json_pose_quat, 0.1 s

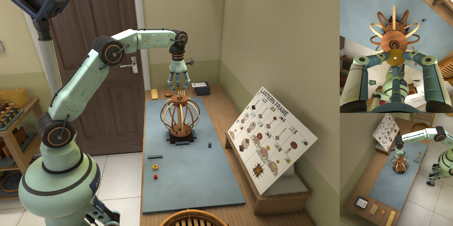R 517 317 352, -1 -1 -100, -2 -100 1, 35, tips 0 -26 145, 21 12 145, -23 12 146. Base. Camera 408 -765 851, 4 85 -52, 100 -8 -5
{"arm": {"position": [0.517, 0.317, 0.352], "rotation": [0.005, 1.000, -0.008, -0.003], "gripper": 0.035, "thumb": [0.000, -0.026, 0.145], "index": [0.021, 0.012, 0.145], "middle": [-0.023, 0.012, 0.146]}, "base": [0.000, 0.000, 0.000]}

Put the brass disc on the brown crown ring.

{"arm": {"position": [0.522, 0.324, 0.352], "rotation": [0.003, 1.000, -0.008, 0.000], "gripper": 0.020, "thumb": [0.000, -0.018, 0.143], "index": [0.010, 0.006, 0.140], "middle": [-0.012, 0.006, 0.141]}}
